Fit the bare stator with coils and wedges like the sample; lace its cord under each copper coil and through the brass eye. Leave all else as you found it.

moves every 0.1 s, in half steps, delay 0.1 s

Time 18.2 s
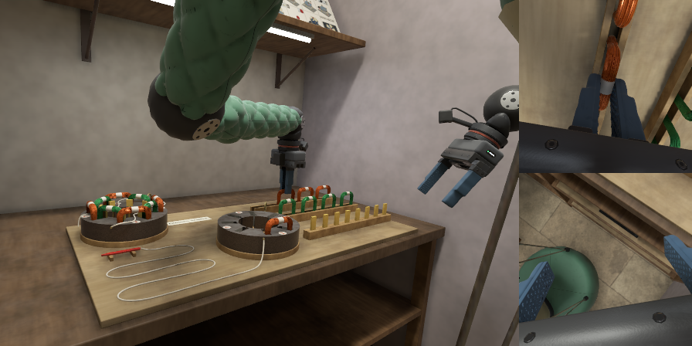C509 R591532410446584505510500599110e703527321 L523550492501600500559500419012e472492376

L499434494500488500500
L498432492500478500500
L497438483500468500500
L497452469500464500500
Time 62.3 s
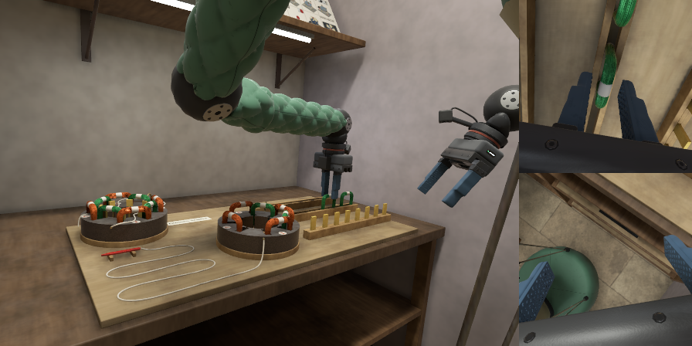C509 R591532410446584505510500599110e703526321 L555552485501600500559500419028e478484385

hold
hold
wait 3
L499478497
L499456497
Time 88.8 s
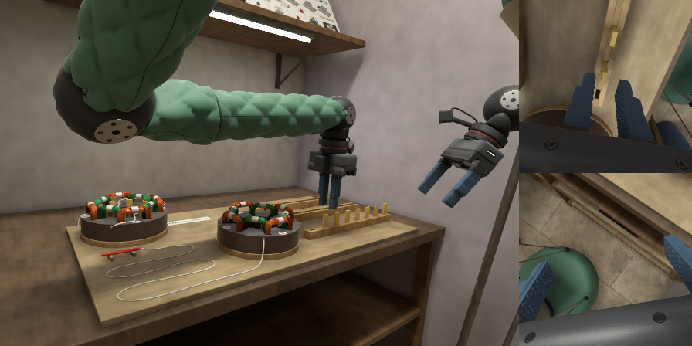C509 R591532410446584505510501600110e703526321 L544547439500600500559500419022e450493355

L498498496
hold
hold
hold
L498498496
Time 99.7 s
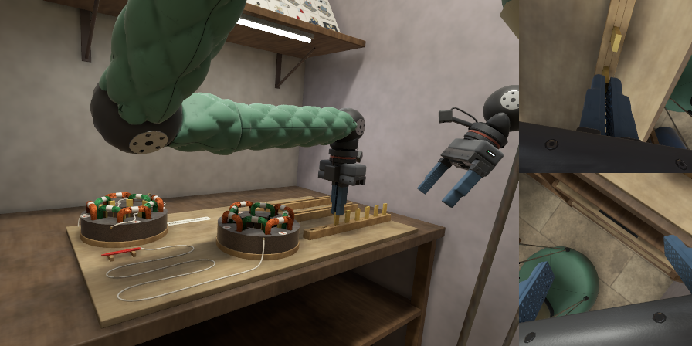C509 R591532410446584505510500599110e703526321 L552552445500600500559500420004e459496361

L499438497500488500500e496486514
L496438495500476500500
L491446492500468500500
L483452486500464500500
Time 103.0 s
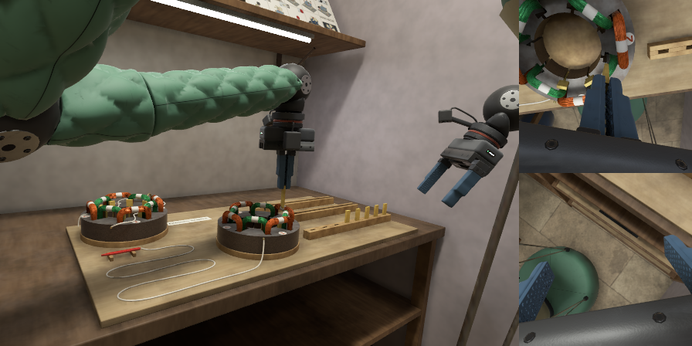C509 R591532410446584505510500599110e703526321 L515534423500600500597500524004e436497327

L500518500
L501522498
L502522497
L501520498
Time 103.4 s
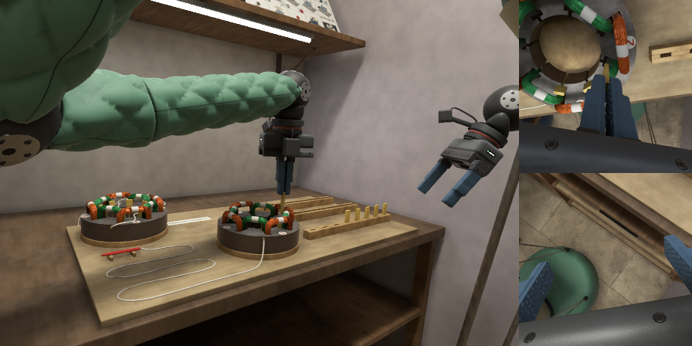C509 R591532410446584505510500599110e703526321 L515537423500600500597500524004e437498326

L498514499
L497514498
L498516499
L501516498
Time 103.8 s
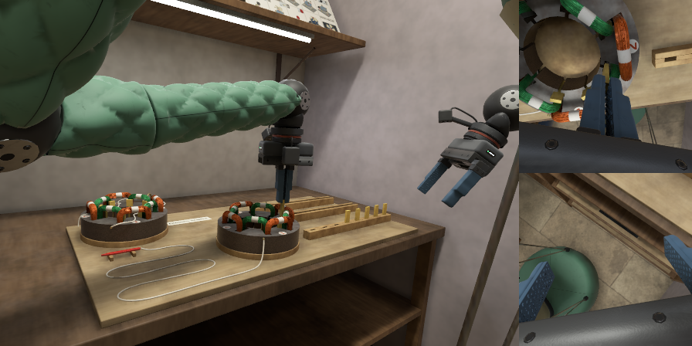C509 R591532410446584505510500599110e703526321 L515542423500600500597500524004e437499325

L501510498
L501504498500498500510
L501498498500498500509
hold
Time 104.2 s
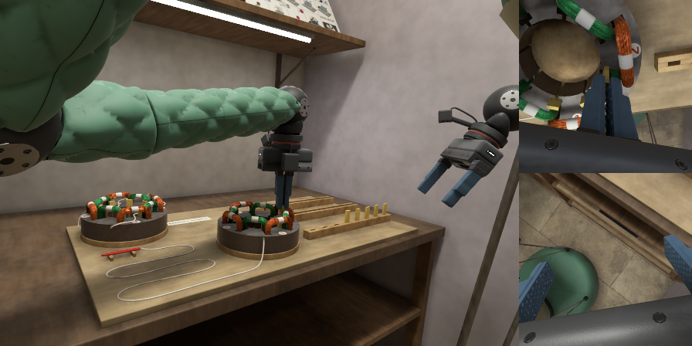C509 R591532410446584505510500599110e703526321 L515545423500600500597500524005e438500324

hold
L499498497
hold
hold
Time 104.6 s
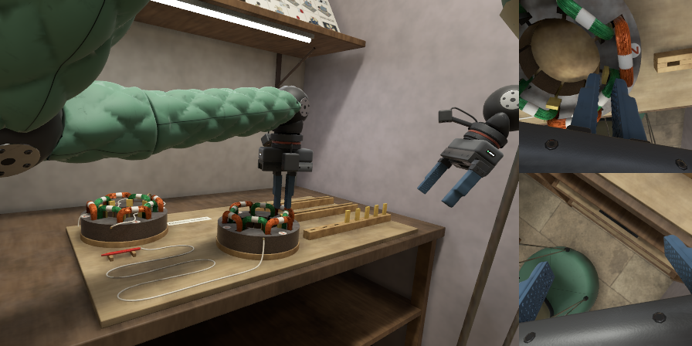C509 R591532410446584505510500599110e703526321 L515545423500600500597500524014e438500324

hold
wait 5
L500498500
hold
L501496498
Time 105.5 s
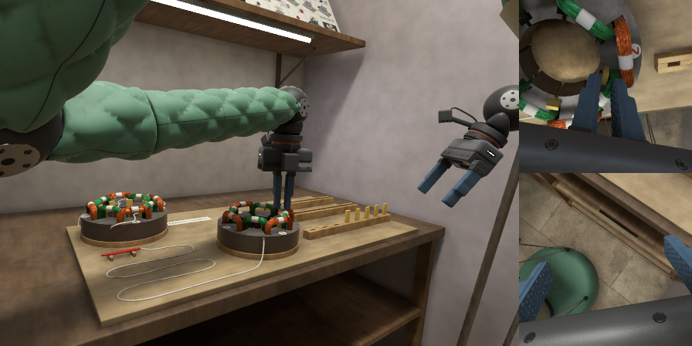C509 R591532410446584505510500599110e703526321 L515545423500600500597500524013e438500324

hold
L503496499500502500509
L511486505500510500500
L523474513502518501500
L537480520502528501500
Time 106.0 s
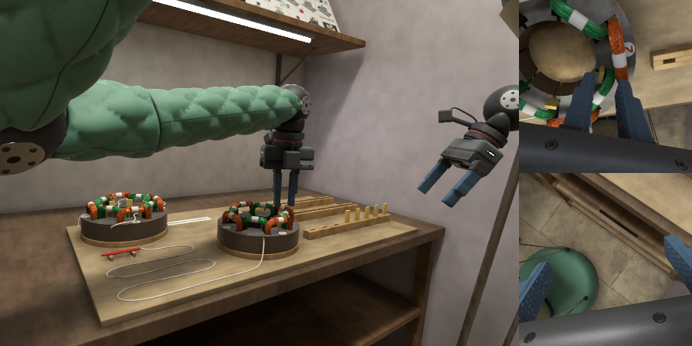C509 R590532410446584505510500599110e703527321 L517543424500600500598500519022e438500326

L547494527500534500500
L550500529500536500500
L552498530500538500500e525488560
L550500529500538500500e525486560
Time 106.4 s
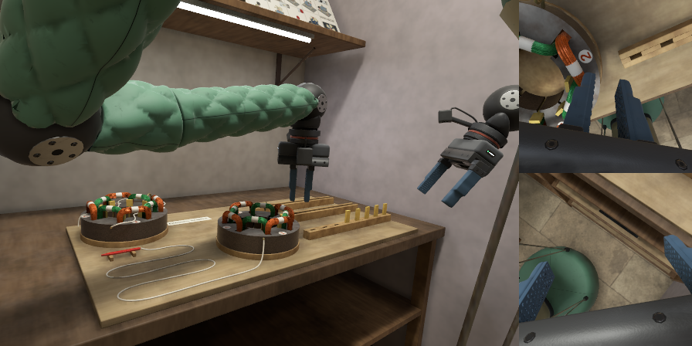C509 R591532410446584505510500599110e703527321 L527542431500600500600500494022e442499336

L550500529500536500500
L550500529500536500500
L550498529501536498500
L549500528501536498500
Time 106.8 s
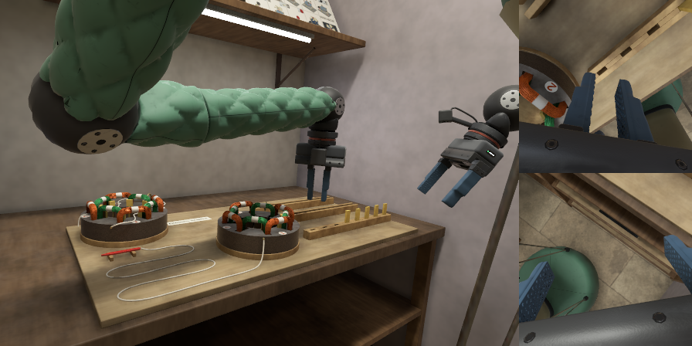C509 R591532410446584505510500599110e703526321 L538543438500600500594500466022e448496349

L549500528500536500500
L549500528500536500500
L550498529500538500500
L549504528500538500500
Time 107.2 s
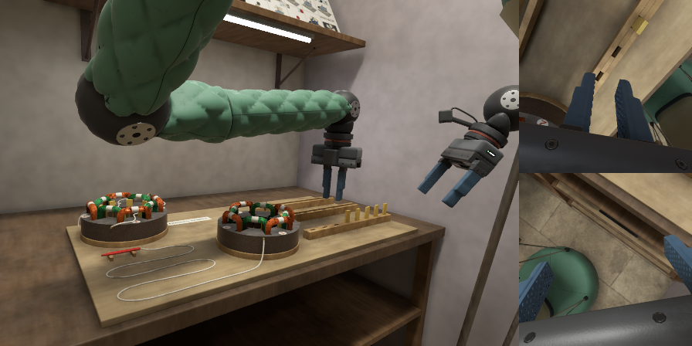C509 R591532410446584505510500599110e703526321 L549543445500600500581500442022e455494359

L548508530501536498500
L542514523501532498500
L535514519503528499500
L518508510502516501500
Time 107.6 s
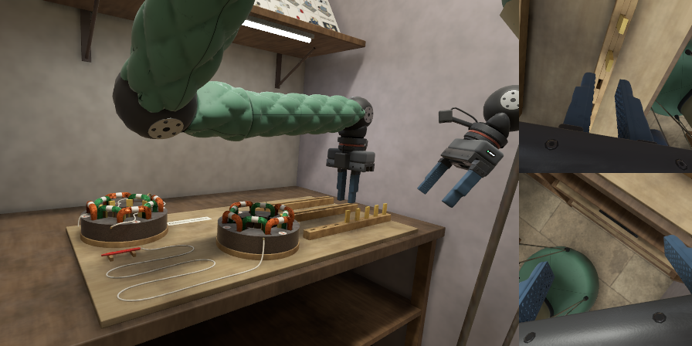C509 R591532410446584505510501599110e703526321 L559546451500600500563500423022e462492369

L506500502500506500500
hold
hold
hold
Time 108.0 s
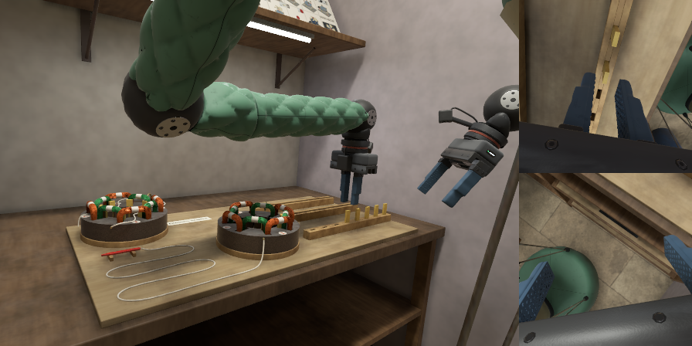C509 R591532410446584505510500599110e703526321 L561547452500600500559500419022e464491371

hold
L498510496
L498524496
L498526496e503504499
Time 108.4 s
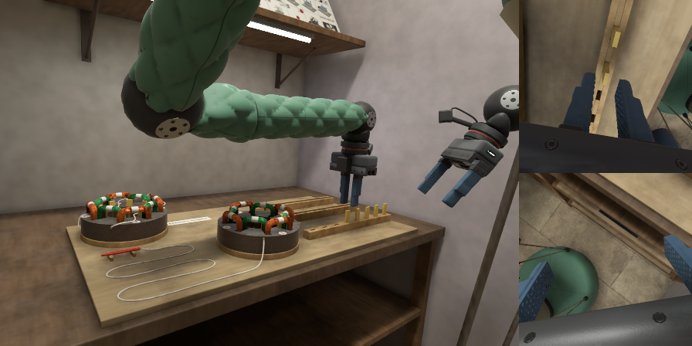C509 R591532410446584505510500599110e703526321 L561549452500600500559500420022e465492371

L499520497
L499510497
L499502497
hold
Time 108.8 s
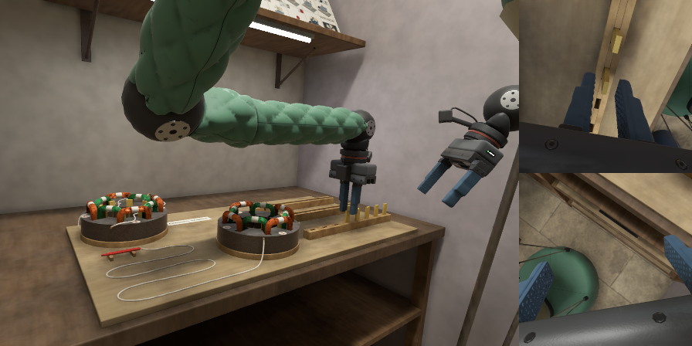C509 R591532410446584505510500599110e703527321 L561553452500600500559500420022e465493370

L499498497500500500478
hold
hold
hold
hold
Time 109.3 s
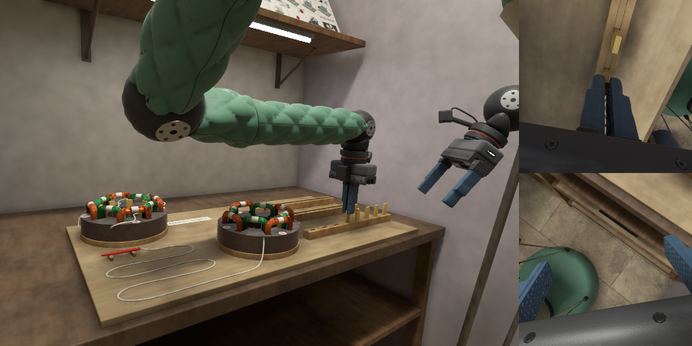C509 R591532410446584505510500599110e703527321 L561554452500600500559500420004e465493370

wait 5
L497496498
hold
hold
hold
L499476497
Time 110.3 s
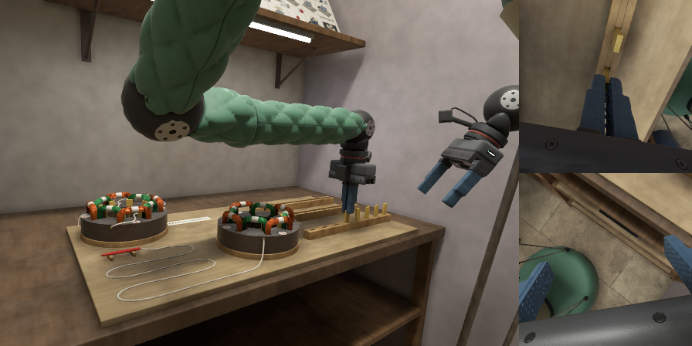C509 R591532410446584505510500599110e703527321 L560553452500600500559500420004e465493370

L499454497
L499438497500506500500
L498430496500514500500
L490432493500524500500
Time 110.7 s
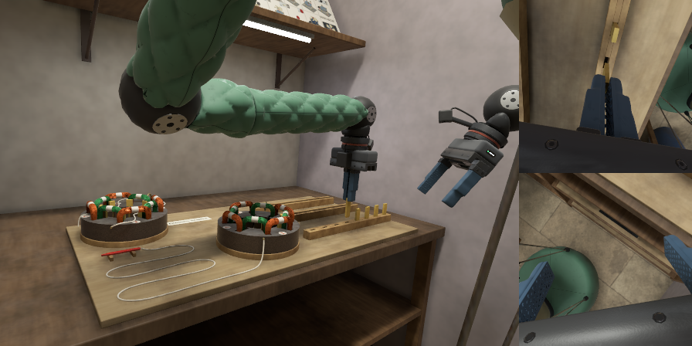C509 R591532410446584505510500599110e703527321 L560544452500600500557500418004e463490371

L482436490500532500500
L468452483500536500500
L450468478500538500500
L440484474500538500500
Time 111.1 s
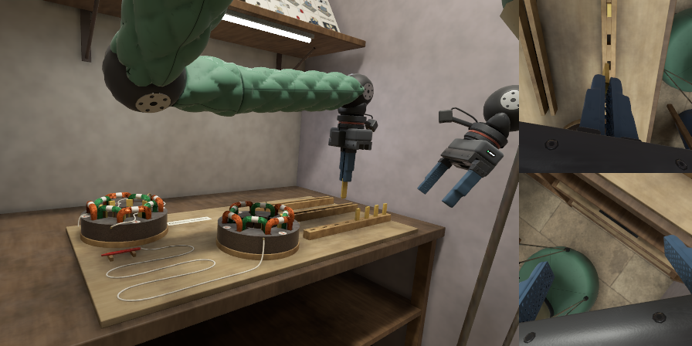C509 R591532410446584505510501600110e703527321 L555532449500600500535500406004e457482373

L439494473500536500500
L437498472498538499500
L440496474500538500500
L439496473500538500500e450466471
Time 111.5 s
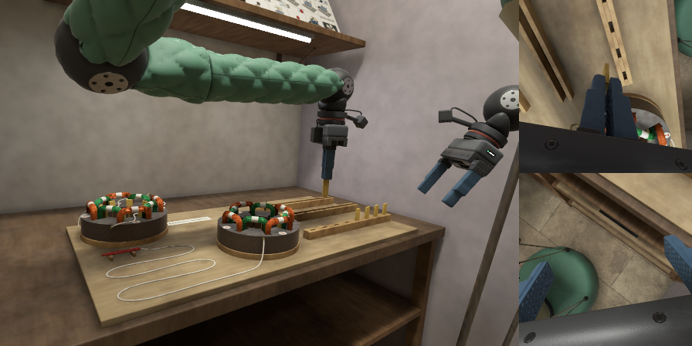C509 R591532410446584505510500599110e703527321 L542531444500600500507500400004e444476367

L439498473500538500500
L439498473500536500500
L439498473500536500500
L439498473500536500500
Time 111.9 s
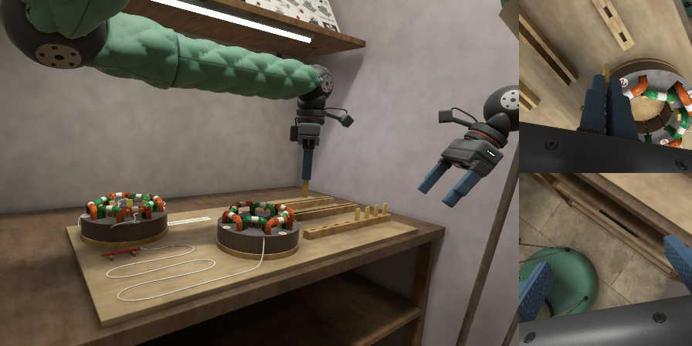C509 R591532410446584505510500599110e703526321 L528531439500600500478500402004e433469359

L437498472500536500500
L439498473500534500500
L442498475500530500500
L456508480500518500500
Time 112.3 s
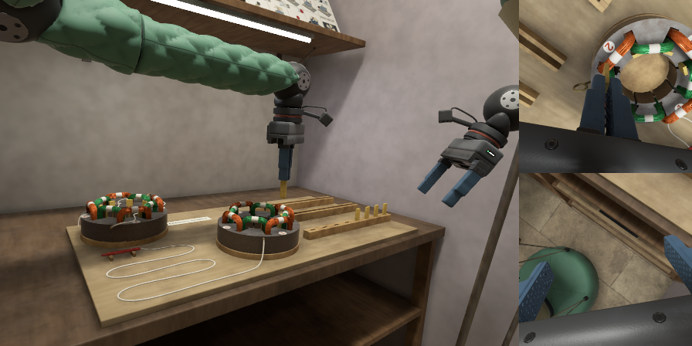C509 R591532410446584505510500599110e703526321 L515531433500600500453500412004e423464349

L471516485499506502500
L486512493
L497502498500500500500
hold
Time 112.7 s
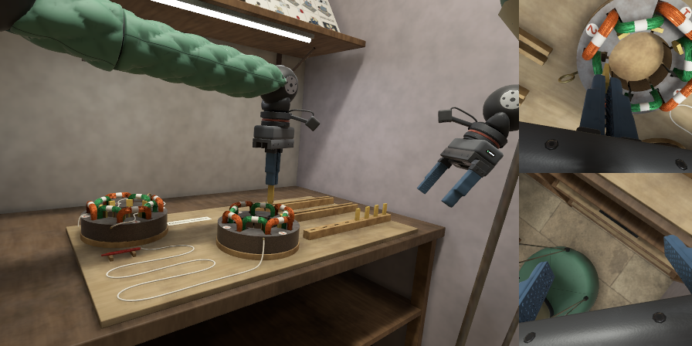C509 R590532410446584505510500599110e703526321 L509534431500600500448500414004e420462344

hold
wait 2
L503496499
hold
hold
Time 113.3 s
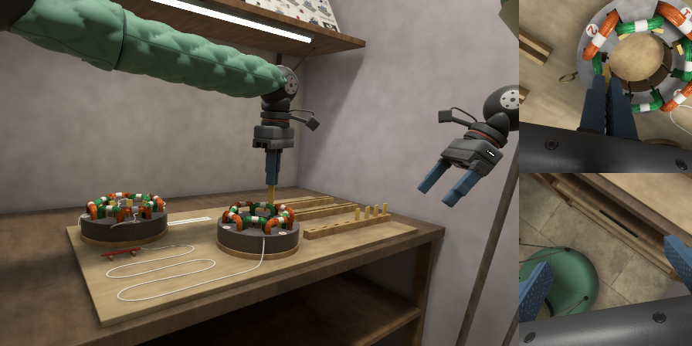C509 R590532410446584505510500600110e703526321 L509534431500600500448500414004e420462344

hold
L502506497
L502514497
L501520498
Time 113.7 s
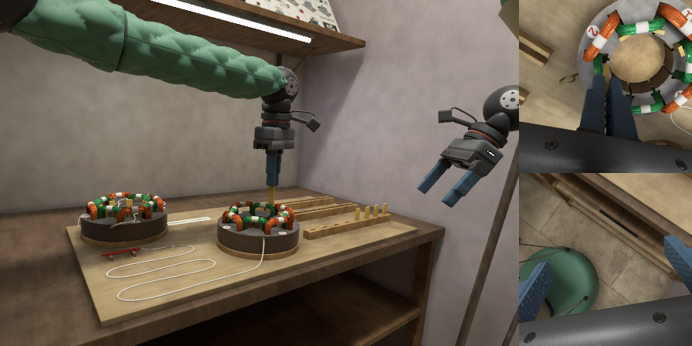C509 R590532410446584505510500599110e703526321 L510534431500600500449500414004e420462344

L498522499
L499522497
L501520498
L501516496
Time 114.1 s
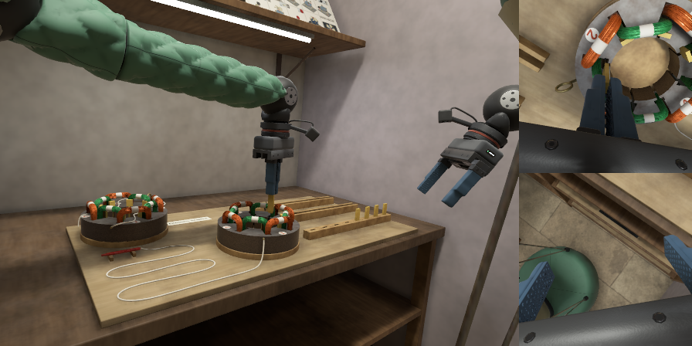C509 R590532410446584505510500599110e703526321 L509539431500600500449500414004e421465344

L499514494
L499516497
L501518498
L501510498
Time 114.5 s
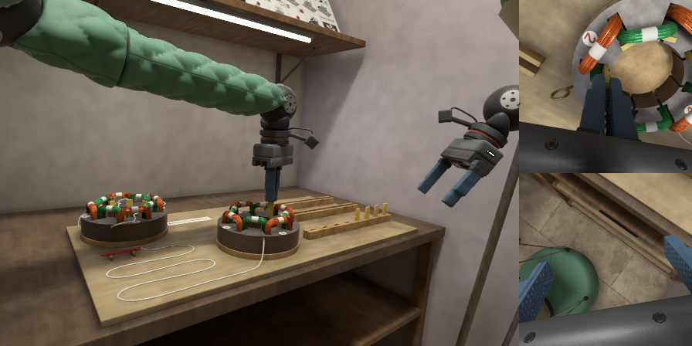C509 R590532410446584505510500599110e703526321 L509544431500600500449500414004e421466343

L500502500500500500510
L501498498500500500509
hold
hold
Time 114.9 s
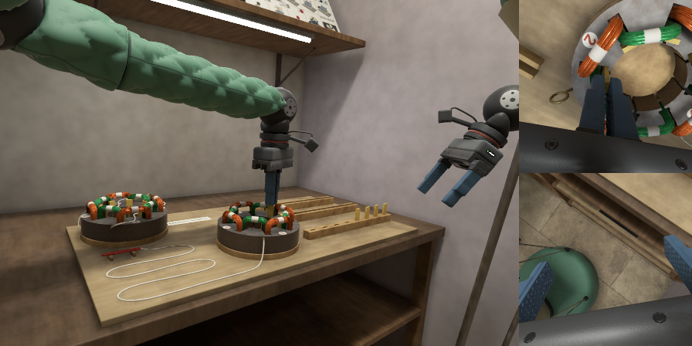C509 R590532410446584505510500599110e703526321 L510545431500600500449500414014e422467343

hold
hold
hold
hold
L514486504500492500509
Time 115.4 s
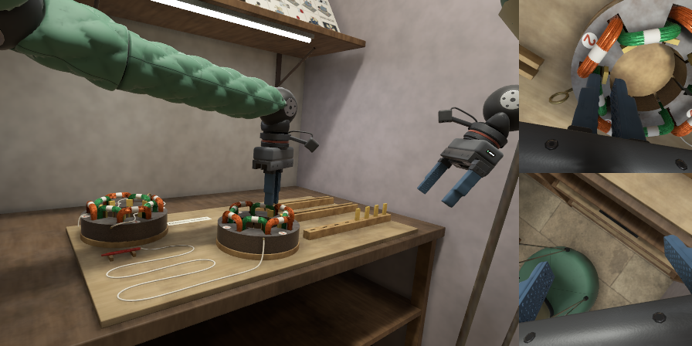C509 R590532410446584505510500599110e703526321 L510545431500600500449500414013e422467343

L531474511500482500500
L549480521500472500500e529512539
L561494527500466500500e543522548
L569500530500462500500
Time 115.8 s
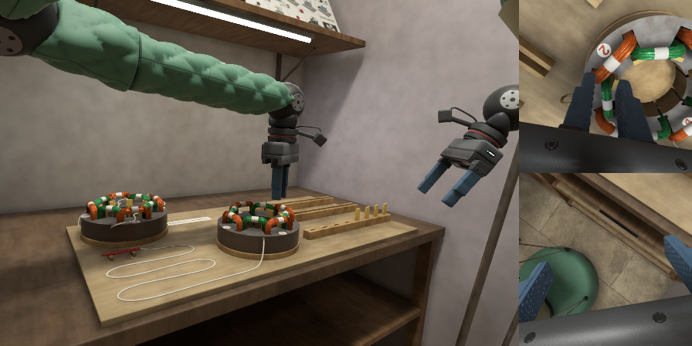C509 R590532410446584505510500599110e703526321 L515542433500600500460500409022e425469348

L570500528502462501500
L570500528502462501500
L568498529500462500500
L566498527500462500500
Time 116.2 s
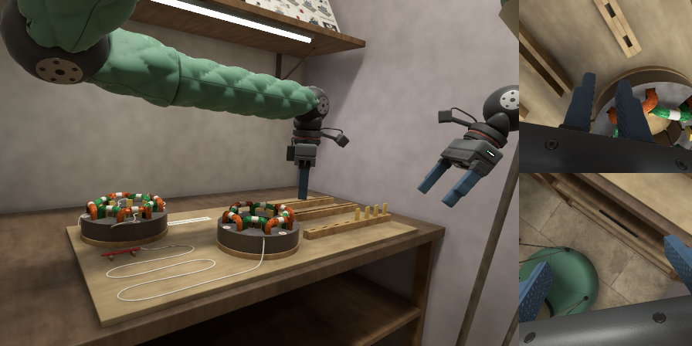C509 R591532410446584505510500599110e703526321 L531543441500600500487500401022e437476358

L567500526501464498500
L566502527501464498500
L566500527502462501500
L569500527502462501500
